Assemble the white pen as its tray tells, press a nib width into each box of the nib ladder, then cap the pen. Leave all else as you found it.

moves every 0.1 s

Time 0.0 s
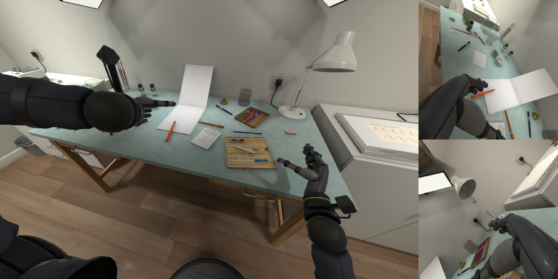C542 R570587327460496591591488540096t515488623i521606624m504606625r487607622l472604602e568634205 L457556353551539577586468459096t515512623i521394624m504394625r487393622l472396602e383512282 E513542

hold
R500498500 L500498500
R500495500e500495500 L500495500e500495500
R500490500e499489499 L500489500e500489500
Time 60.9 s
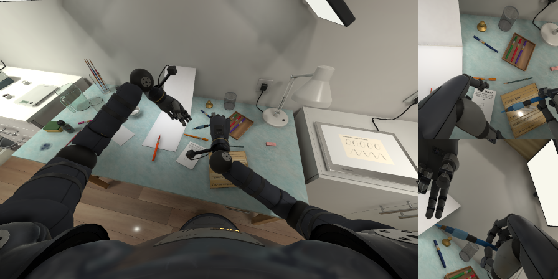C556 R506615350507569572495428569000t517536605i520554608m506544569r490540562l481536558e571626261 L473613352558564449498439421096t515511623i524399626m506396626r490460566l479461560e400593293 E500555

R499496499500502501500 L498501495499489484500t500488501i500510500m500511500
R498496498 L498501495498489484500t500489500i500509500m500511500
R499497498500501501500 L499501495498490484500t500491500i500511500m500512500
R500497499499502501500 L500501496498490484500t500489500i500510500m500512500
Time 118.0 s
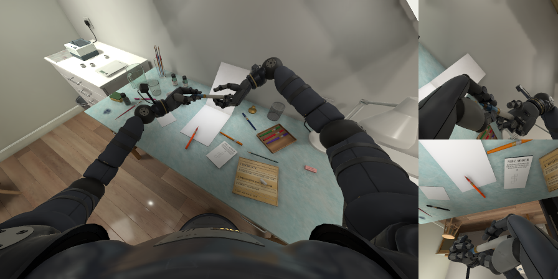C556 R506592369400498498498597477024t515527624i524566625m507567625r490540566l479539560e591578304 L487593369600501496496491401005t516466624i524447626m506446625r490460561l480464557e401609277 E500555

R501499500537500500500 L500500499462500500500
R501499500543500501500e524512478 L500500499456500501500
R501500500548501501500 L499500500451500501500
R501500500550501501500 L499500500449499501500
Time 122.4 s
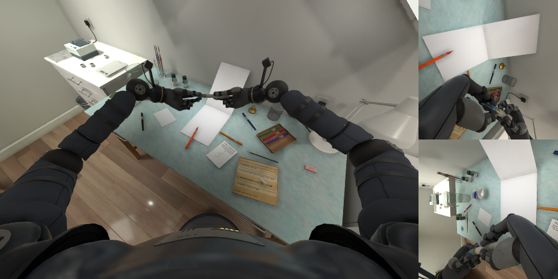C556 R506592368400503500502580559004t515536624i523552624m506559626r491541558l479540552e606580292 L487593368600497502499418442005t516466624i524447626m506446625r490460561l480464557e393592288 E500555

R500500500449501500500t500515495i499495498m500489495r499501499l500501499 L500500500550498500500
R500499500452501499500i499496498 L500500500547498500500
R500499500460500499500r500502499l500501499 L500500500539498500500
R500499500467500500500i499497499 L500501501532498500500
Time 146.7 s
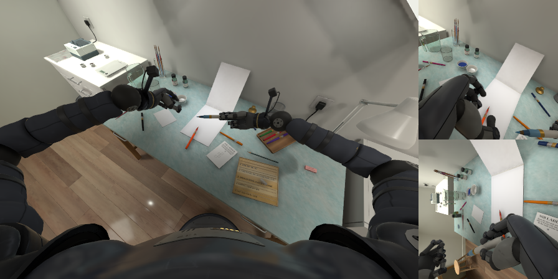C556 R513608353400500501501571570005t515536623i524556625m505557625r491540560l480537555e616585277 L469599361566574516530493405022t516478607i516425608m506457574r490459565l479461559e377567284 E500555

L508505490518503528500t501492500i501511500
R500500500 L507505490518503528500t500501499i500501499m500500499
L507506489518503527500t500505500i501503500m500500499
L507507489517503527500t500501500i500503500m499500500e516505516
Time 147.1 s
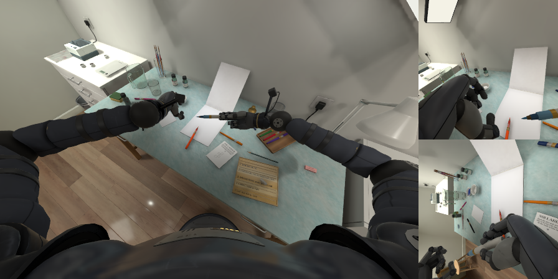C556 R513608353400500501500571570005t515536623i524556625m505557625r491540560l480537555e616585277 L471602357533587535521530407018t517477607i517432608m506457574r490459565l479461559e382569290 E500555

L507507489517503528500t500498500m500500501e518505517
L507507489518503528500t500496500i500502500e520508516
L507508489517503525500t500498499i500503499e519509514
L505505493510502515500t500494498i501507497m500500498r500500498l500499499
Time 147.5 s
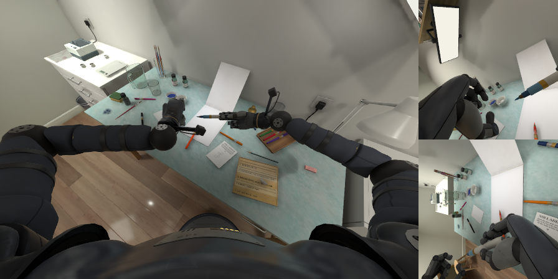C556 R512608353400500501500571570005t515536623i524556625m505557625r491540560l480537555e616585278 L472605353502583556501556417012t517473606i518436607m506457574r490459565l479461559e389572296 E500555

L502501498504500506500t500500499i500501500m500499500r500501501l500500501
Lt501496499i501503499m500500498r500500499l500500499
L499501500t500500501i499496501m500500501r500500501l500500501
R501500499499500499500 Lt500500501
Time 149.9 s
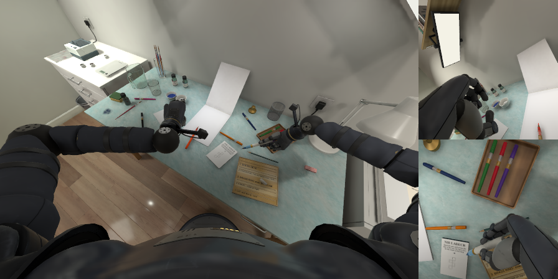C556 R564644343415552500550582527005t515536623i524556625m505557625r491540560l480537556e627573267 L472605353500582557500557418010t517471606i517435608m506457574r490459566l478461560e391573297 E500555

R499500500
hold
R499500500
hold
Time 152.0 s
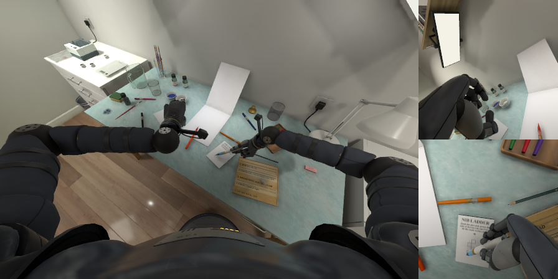C556 R530656340415553500550582527005t515536623i524556625m505557625r491540560l480537556e614586280 L472605353500582557500557418010t517471606i517435608m506457574r490459566l478461560e391573297 E500555

hold
hold
hold
R501502501
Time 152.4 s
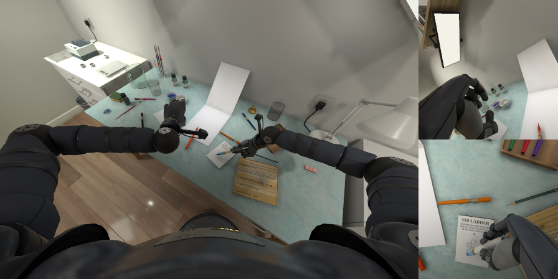C556 R530656340415553500550582527005t515536623i524556625m505557625r491540560l480537556e614586280 L472605353500582557500557418010t517471606i517435608m506457574r490459566l478461560e391573297 E500555

R501505501499499500500
R500505500
R500504499
R500503499
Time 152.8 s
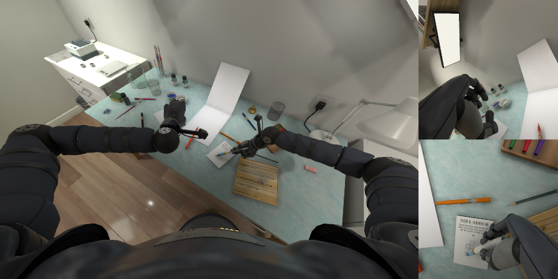C556 R530658340415553498550582527005t515536623i524556625m505557625r491540560l480537556e613586280 L472605353500582557500557418010t517471606i517435608m506457574r490459566l478461560e391573297 E500555

R500502500
R500502500e500498502
R500502500
R500502500
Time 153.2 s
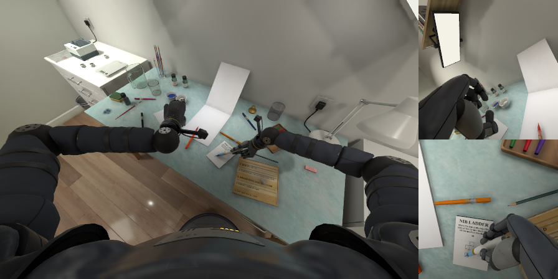C556 R531658340415552499550582527005t515536623i524556625m505557625r491540560l480537556e613586281 L472605353500582557500557418010t517471606i517435608m506457574r490459566l478461560e391573297 E500555

R500503500
hold
R500500500
R500497499
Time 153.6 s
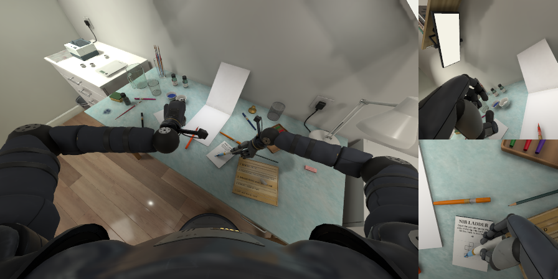C556 R530659340415552498550582527005t515536623i524556625m505557625r491540560l480537556e613586281 L472605353500582557500557418010t517471606i517435608m506457574r490459566l478461560e391573297 E500555

R500494500
R501492500
R502492499
R508495499
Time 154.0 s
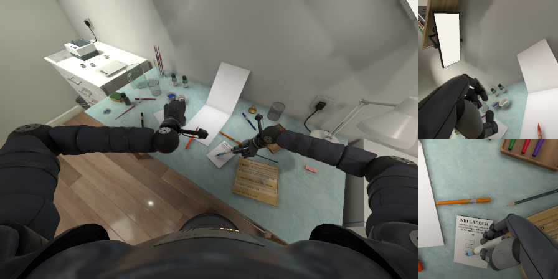C556 R531656340415552498550582527005t515536623i524556625m505557625r491540560l480537556e614585280 L472605353500582557500557418010t517471606i517435608m506457574r490459566l478461560e391573297 E500555

R514497500
R511499500
hold
hold
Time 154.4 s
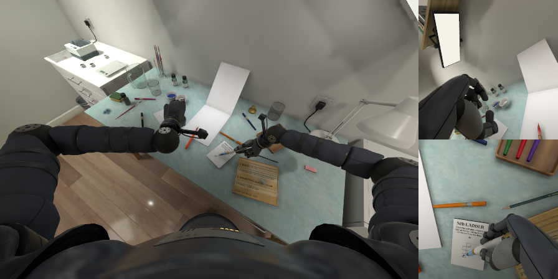C556 R535656340415552498550582527005t515536623i524556625m505557625r491540560l480537556e616584279 L472605353500582557500557418010t517471606i517435608m506457574r490459566l478461560e391573297 E500555

hold
R501502499
R502504499501500499500
R502504500
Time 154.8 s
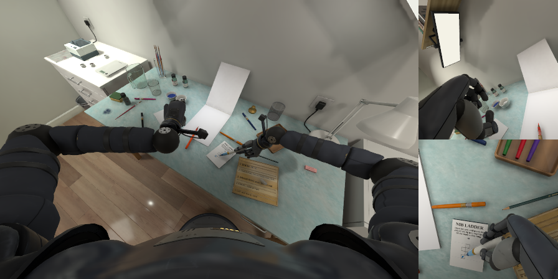C556 R535657340415553499551582528005t515536623i524556625m505557625r491540560l480537556e616584278 L472605353500582557500557418010t517471606i517435608m506457574r490459566l478461560e391573297 E500555

R500503500
R499503500
R500503500
R500502500
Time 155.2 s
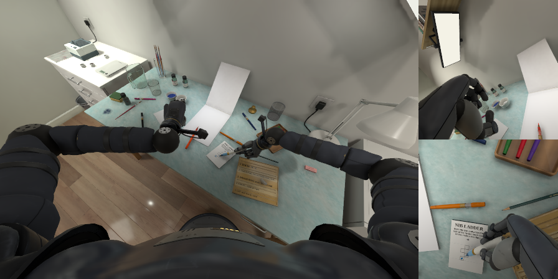C556 R535658340415553499551581528005t515536623i524556625m505557625r491540560l480537556e615585278 L472605353500582557500557418010t517471606i517435608m506457574r490459566l478461560e391573297 E500555

R500502500
R500502500
R500503500
hold
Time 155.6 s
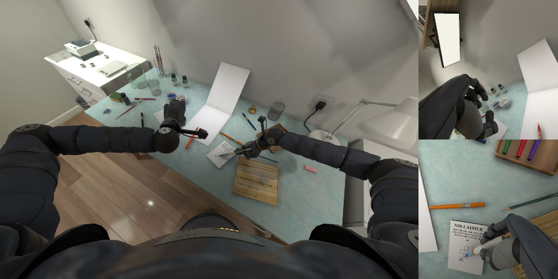C556 R535659340415553499551581528005t515536623i524556625m505557625r491540560l480537556e615585279 L472605353500582557500557418010t517471606i517435608m506457574r490459566l478461560e391573297 E500555

R500500499
R500496499
R500494500
R500492501
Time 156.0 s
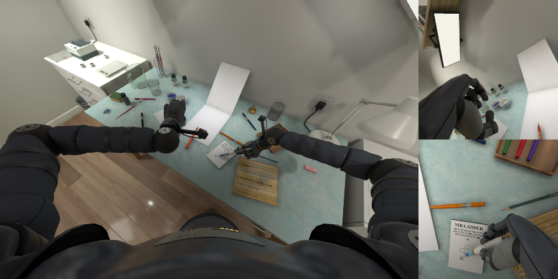C556 R535658340415553499551581528005t515536623i524556625m505557625r491540560l480537556e615585278 L472605353500582557500557418010t517471606i517435608m506457574r490459566l478461560e391573297 E500555

R500492502
R500494508
R501497514
R500499511
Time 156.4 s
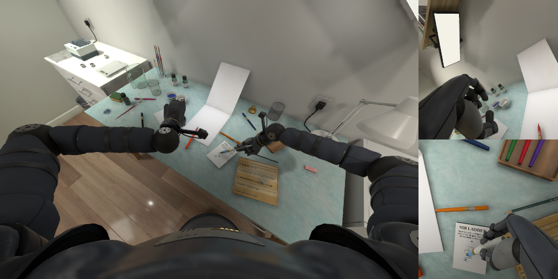C556 R535656344415553499551581528005t515536623i524556625m505557625r491540560l480537556e615584280 L472605353500582557500557418010t517471606i517435608m506457574r490459566l478461560e391573297 E500555

hold
hold
hold
hold
hold
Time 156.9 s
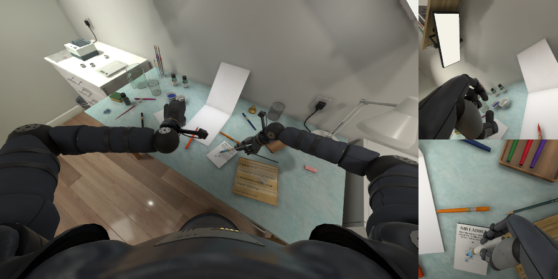C556 R535656344415553499551581528005t515536623i524556625m505557625r491540560l480537556e614584280 L472605353500582557500557418010t517471606i517435608m506457574r490459566l478461560e391573297 E500555

hold
R501500499
hold
hold
hold
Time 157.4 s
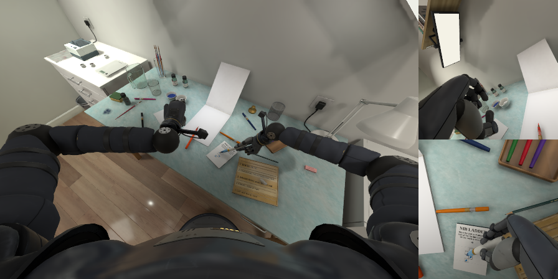C556 R536656344415553499551581528005t515536623i524556625m505557625r491540560l480537556e614584280 L472605353500582557500557418010t517471606i517435608m506457574r490459566l478461560e391573297 E500555

R499503500
R499505500499500499500
R500505500
hold
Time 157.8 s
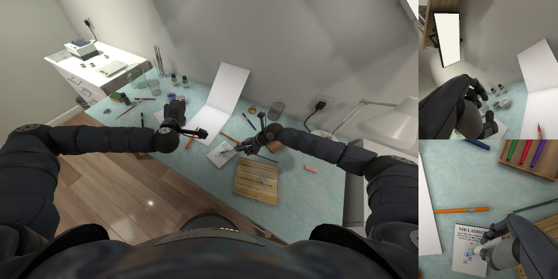C556 R535657344416554498552581527005t515536623i524556625m505557625r491540560l480537556e614585281 L472605353500582557500557418010t517471606i517435608m506457574r490459566l478461560e391573297 E500555

R500502500
R500503500
R500503500
R500502500
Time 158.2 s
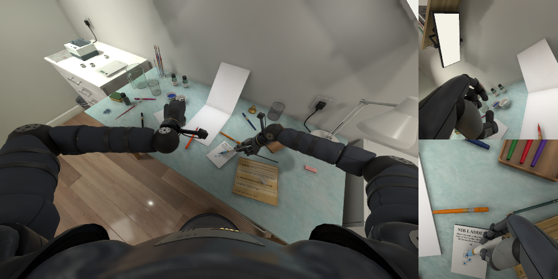C556 R535658344416554498552581527005t515536623i524556625m505557625r491540560l480537556e613585281 L472605353500582557500557418010t517471606i517435608m506457574r490459566l478461560e391573297 E500555

R500502500
R500503500
hold
R500500499
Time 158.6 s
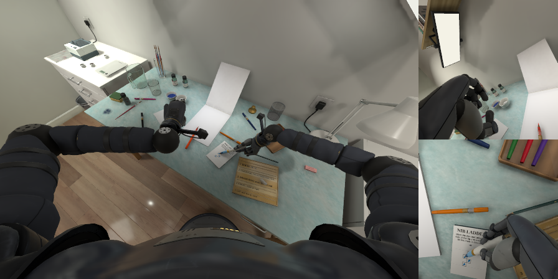C556 R535659344416554498552581527005t515536623i524556625m505557625r491540560l480537556e613586281 L472605353500582557500557418010t517471606i517435608m506457574r490459566l478461560e391573297 E500555

R500497500
R500494500e502494502
R500492500
R502492500
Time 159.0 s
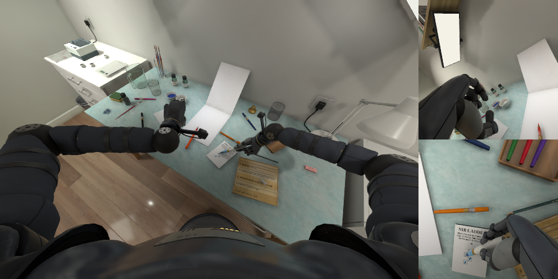C556 R535657344416554498552581527005t515536623i524556625m505557625r491540560l480537556e614584281 L472605353500582557500557418010t517471606i517435608m506457574r490459566l478461560e391573297 E500555

R508494499
R514497499
R511499499
hold
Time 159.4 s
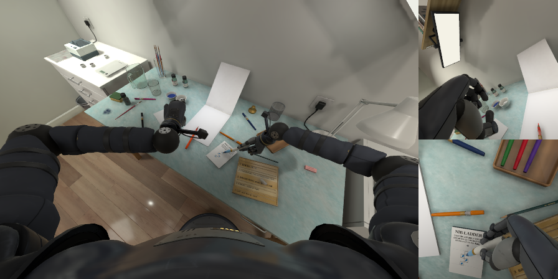C556 R540656344416554498552581527005t515536623i524556625m505557625r491540560l480537556e616583279 L472605353500582557500557418010t517471606i517435608m506457574r490459566l478461560e391573297 E500555

hold
hold
hold
hold
R500502500
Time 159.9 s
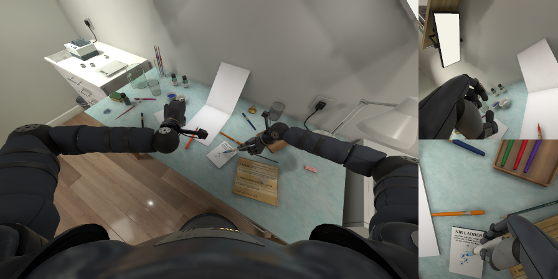C556 R540656344416554498552581527005t515536623i524556625m505557625r491540560l480537556e616583279 L472605353500582557500557418010t517471606i517435608m506457574r490459566l478461560e391573297 E500555

R500504500
R500505500
R500503500
R500502500
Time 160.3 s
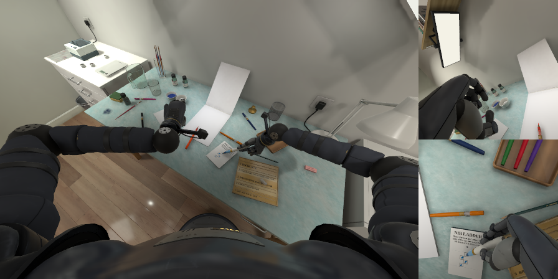C556 R540657344416554498552581527005t515536623i524556625m505557625r491540560l480537556e616583279 L472605353500582557500557418010t517471606i517435608m506457574r490459566l478461560e391573297 E500555

R500502500
R500503499
R500503499
R500503500
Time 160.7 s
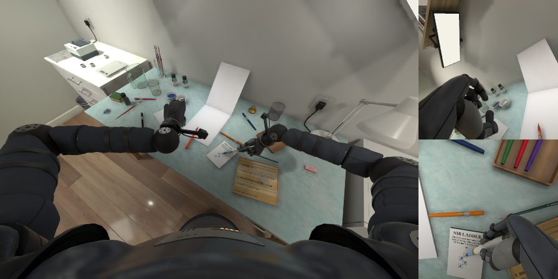C556 R540658344416554498552581527005t515536623i524556625m505557625r491540560l480537556e615584279 L472605353500582557500557418010t517471606i517435608m506457574r490459566l478461560e391573297 E500555

R500502500
hold
hold
R500497500
